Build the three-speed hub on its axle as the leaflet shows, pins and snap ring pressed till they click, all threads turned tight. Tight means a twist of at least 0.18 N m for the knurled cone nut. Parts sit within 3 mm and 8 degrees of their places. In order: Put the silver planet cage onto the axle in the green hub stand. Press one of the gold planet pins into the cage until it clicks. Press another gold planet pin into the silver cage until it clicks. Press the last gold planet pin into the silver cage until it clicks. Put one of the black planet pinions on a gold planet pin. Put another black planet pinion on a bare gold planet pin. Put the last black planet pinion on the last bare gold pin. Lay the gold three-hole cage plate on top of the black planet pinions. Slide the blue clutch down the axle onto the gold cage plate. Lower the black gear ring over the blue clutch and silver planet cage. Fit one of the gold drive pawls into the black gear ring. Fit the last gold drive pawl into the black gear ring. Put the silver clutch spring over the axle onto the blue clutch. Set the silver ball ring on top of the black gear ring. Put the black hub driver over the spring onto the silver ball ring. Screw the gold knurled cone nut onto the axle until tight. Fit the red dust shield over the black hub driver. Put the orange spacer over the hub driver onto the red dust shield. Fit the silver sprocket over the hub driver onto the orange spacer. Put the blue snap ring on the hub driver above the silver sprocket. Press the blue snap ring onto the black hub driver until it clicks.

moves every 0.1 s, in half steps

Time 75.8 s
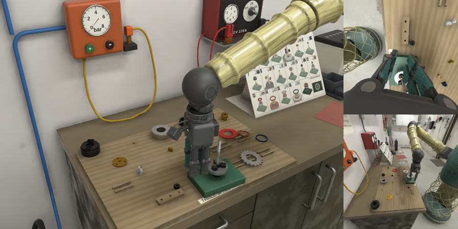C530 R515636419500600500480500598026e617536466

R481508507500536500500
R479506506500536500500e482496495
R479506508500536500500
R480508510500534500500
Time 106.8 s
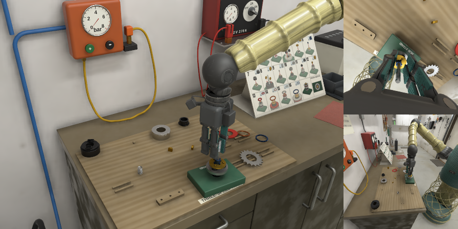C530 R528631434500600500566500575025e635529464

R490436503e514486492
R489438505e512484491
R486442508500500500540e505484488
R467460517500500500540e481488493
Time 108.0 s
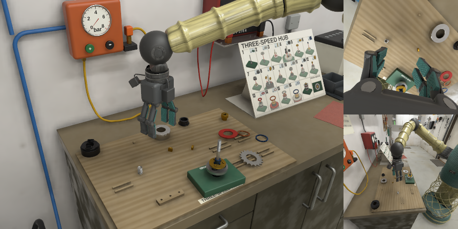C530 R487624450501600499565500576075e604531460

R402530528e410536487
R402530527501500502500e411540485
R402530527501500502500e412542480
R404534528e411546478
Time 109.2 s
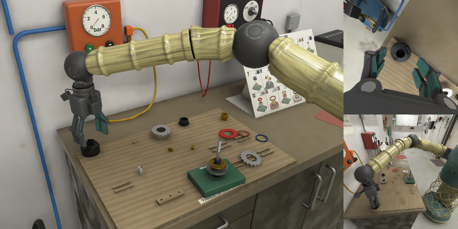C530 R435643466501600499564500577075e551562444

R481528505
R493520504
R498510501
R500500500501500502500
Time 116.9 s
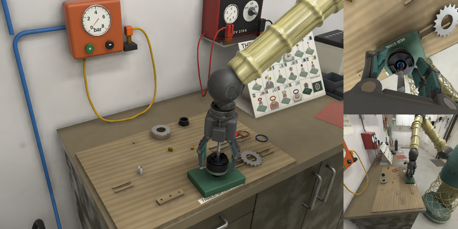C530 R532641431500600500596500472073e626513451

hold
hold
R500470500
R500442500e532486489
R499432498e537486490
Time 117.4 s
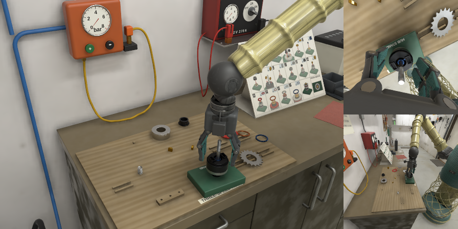C530 R532635432500600500596500472073e630511450

R498438501500496500500e531488492
R497442503e527490493
R497442505500494500460e525492493
R496450507500490500460e520498497
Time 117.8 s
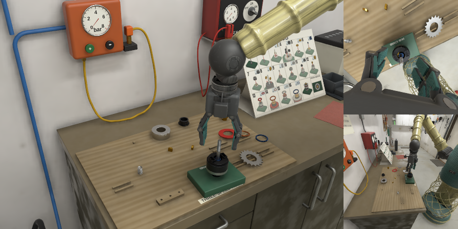C530 R531624432500600500597500474073e637509448

R493460512500484500460e513504503
R487474522499476498470e508514512
R484482527500470500500e501520518
R485492529500466500500e499524521
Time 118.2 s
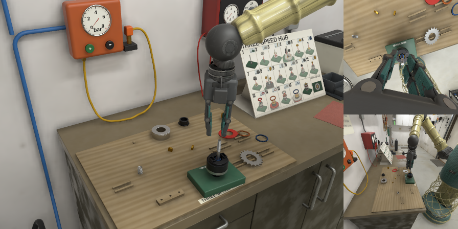C530 R529615436500600500600500492027e639511450

R485494529500464500500e497524521
R483502529500464500500e494526522
R484510531500464500500e492528523
R484522531500464500500e488530524
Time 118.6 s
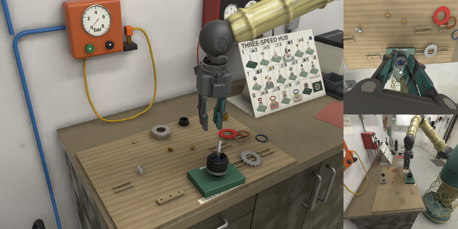C530 R526616443500600499598500519027e638517455

R486528531502464499500e487530522
R485530529502464499500e488532524
R483530529501464502500e487532522
R483530529501464502500e487530522
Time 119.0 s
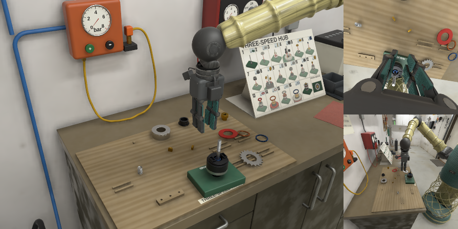C530 R523622450500600500589500545027e635524460

R486532531500464500500
R486534531500462500500
R483534529500462500500
R483532529501464502500
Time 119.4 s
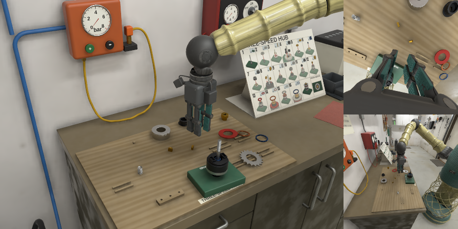C530 R519629457501600500573500568027e631530465

R485534529501464502500e489536520
R486536531500464500500e487538520
R486538531500464500500e484534517
R483536529501466502500e485530514
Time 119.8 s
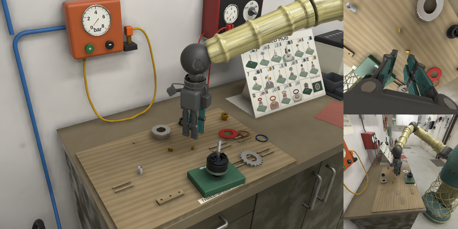C530 R516637464500600499552500586027e628538469

R484536527502466501500e485530514
R486534526502468499500
R488536524500472500500
R490534517501480502500
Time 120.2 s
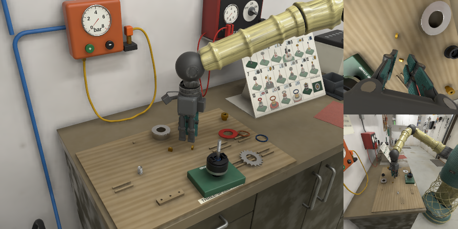C530 R513644470501600500532500595027e624544471

R496530509501488502500
R499520502
R500510500
hold
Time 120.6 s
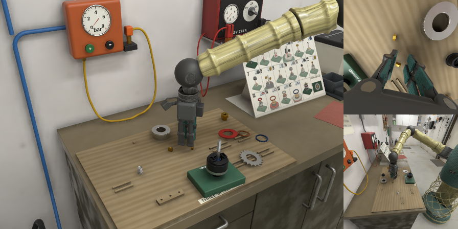C530 R513650472500600500524500597027e623546472

hold
hold
R499506498500504500500
R499514498500506500500
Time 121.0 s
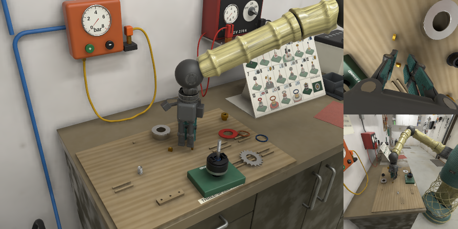C530 R513651471500600500526500596027e623546472

R499518498e495512503
R499518498500502500500e499512504
R502512499
hold
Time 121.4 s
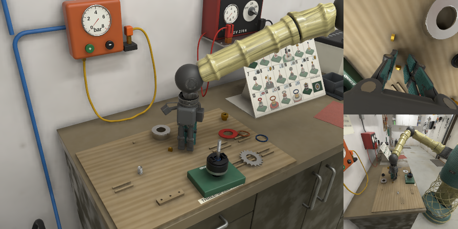C530 R513654472500600500528500596027e623548473

hold
R499498498500500500473
hold
hold
R499500498
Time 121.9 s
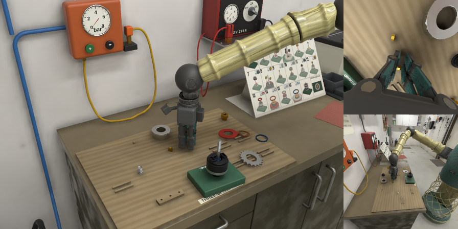C530 R513654471500600500528500596014e623548473

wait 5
R500502500
hold
hold
R504478491500496500500
R507454481500490500500
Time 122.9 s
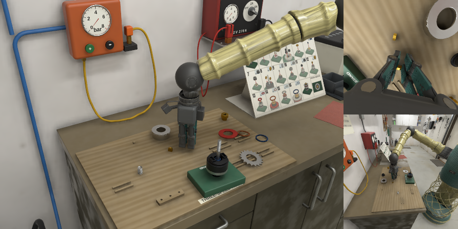C530 R513651470500600500526500597014e623547473

R516438467502482499500e527476493
R522432453502476499500e533476493
R525430446500472500500e537472490
R528426441498470499500e536472488
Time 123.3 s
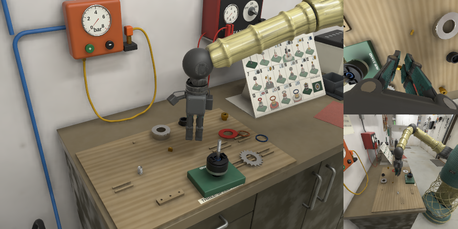C530 R518637460499600501507499600014e630541471

R529426438498468499500e536474488
R529424438499466498500e534476489
R530428436499466498500e532476487
R530432436499466498500e530478488
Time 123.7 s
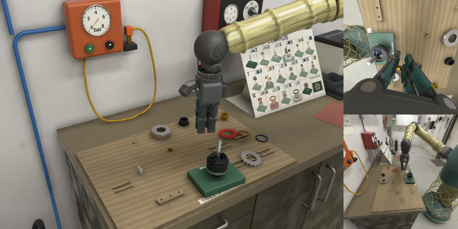C530 R525621446500600501482499598014e639536468

R530440436499468498500e527482491
R527454439498468499500
R522486451498474499500
R517514462499480498500
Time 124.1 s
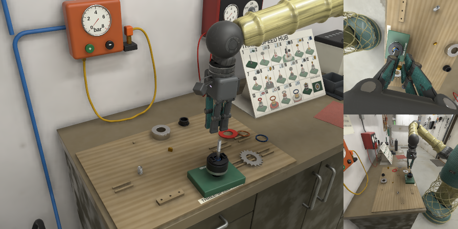C530 R530614435500600500462500593014e643533466

R512532474499486498500
R509540481498490501500
R505552488e493522512
R503558495500498500500e487524514
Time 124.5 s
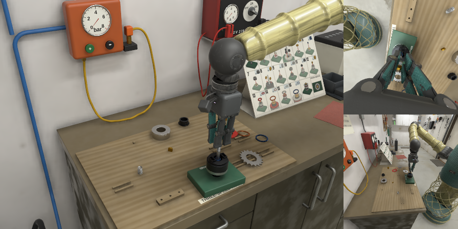C530 R532624431500600500456500590014e642535468

R499552498e486518510
R499536498e491512506
R499518498
hold
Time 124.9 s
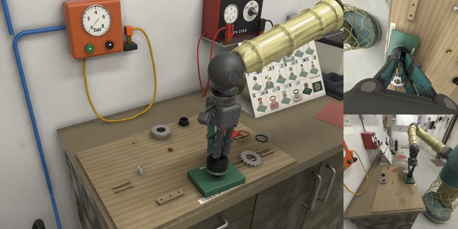C530 R532631431500600500456500590014e640538469

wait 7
R500500500
R502502501
hold
R500504500
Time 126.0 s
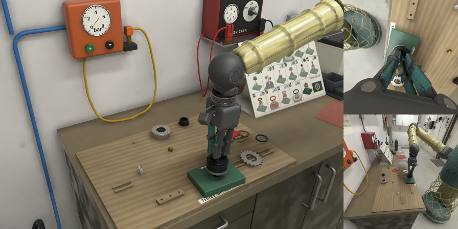C530 R532632432500600500456500590014e640539469

R499510498
R499516498
hold
hold
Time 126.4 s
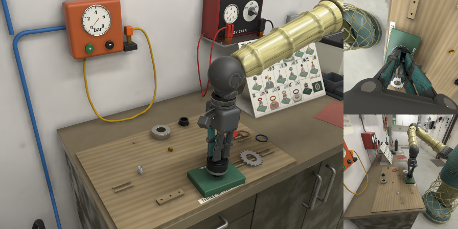C530 R532634432500600500456500590014e639539470

hold
R499500498500500500510
hold
hold
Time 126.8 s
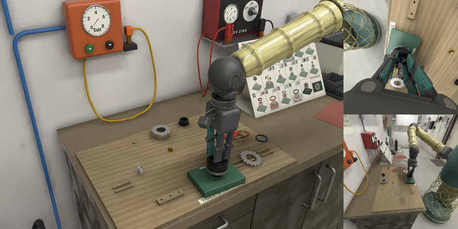C530 R532634431500600500456500590024e639539470

R500500500
hold
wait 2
R499470498
R498440499e516484491
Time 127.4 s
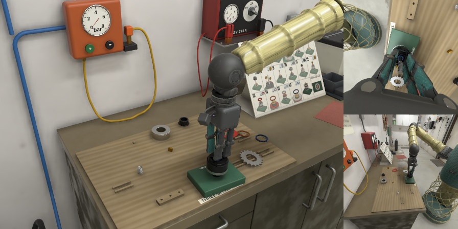C530 R532630432500600500456500590024e640538469

R498428501e520482490
R495432503500496500503e514482490
R481446515500488500500e500488494
R468464527500478500500
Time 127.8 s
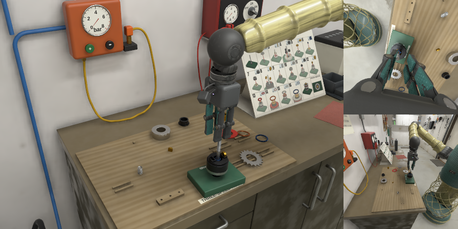C530 R529617434500600500451500587027e642535467

R456484537500470500500
R451498542500466500500
R447524543500464500500e456522512
R447546543500464500500e450532515
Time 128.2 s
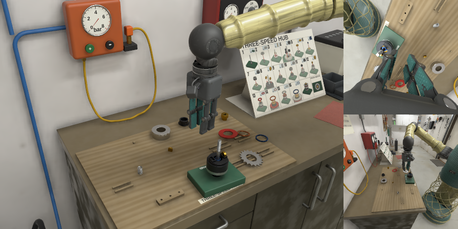C530 R519619443500600499430501571027e635537469

R448560545502464499500e450536515
R448562545502464501500e452538513
R447564543501464502500e452540513
R449566543501464502500e451540511
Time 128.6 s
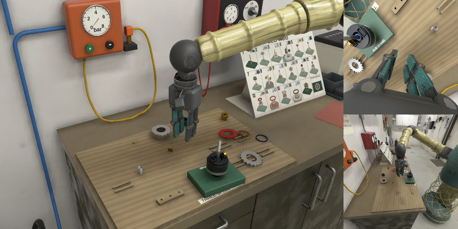C530 R508632453501600499413501550027e624545472

R453564540501468502500e455538510
R458560536501472502500e461536508
R465550530502476501500e469530506
R473542522502480501500
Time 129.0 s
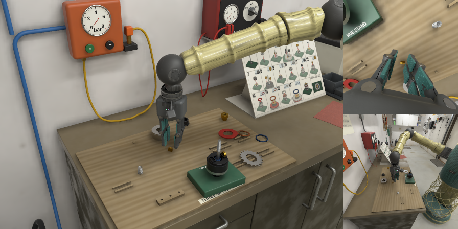C530 R499644461501600500405501531027e614553474

R483536513501488502500
R491532506501494502500
R497522503
R498510501
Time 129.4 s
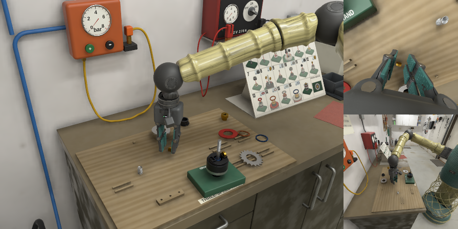C530 R497650463500600500404500527027e611556474

R499502498
hold
hold
hold
R499516498
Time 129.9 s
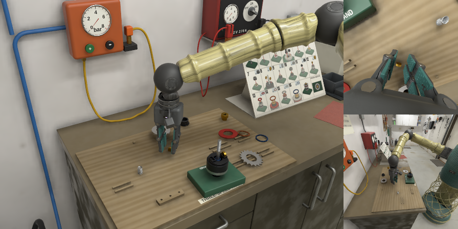C530 R497650462500600500404500527027e611557474

R501528496
R501522496
R499506498
Re499508502
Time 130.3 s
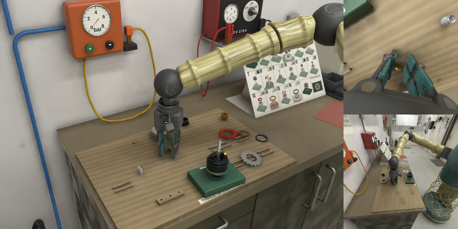C530 R497654462500600500404500527027e610558474

R499500498500500500473
hold
R500500500
hold
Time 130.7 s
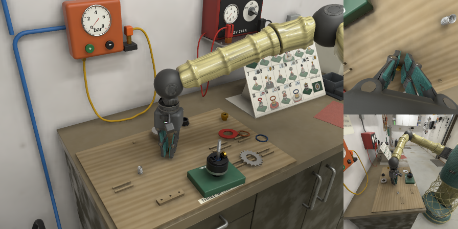C530 R497654462500600500404500527014e611559475

hold
hold
R503478489500506500500
R508458477500514500500
R517446456500524500500
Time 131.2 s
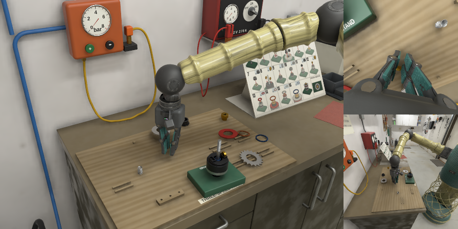C530 R499649459500600500406500534014e612556474

R525444437500532500500e518462489
R528444428499534498500e520460488
R532444427499534498500e519458487
R536448426499536498500e521456484
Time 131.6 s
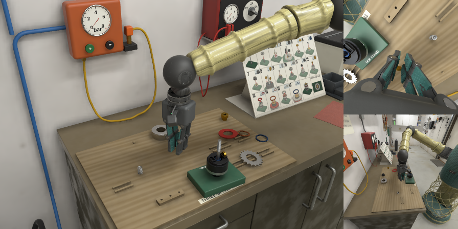C530 R505637443499600501418499557014e616547471

R540452427499536498500e523458484
R542456435499536498500e525462485
R543460445498536499500
R542474457498534499500
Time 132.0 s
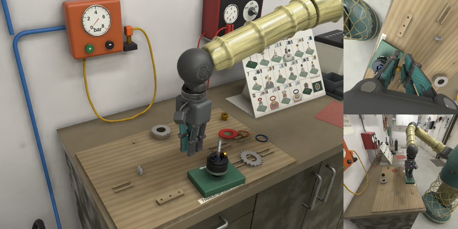C530 R514628430500600500436499577014e622538468

R541488468500532500500
R538498481500530500500
R534506495499526498500e528500503
R523516502499518498500
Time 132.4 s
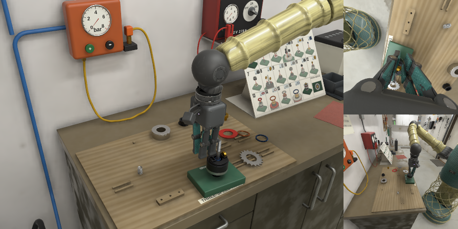C530 R521628427500600501452499588014e629535467

R513524503500510500500
R506516500500504500500
hold
hold
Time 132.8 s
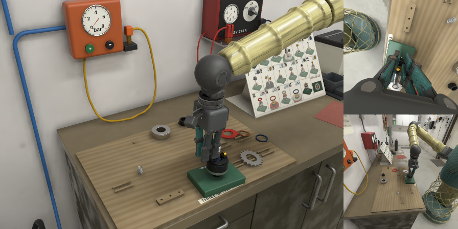C530 R523631427500600500456500590014e630536467

hold
hold
R499500498
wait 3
R498502499
hold
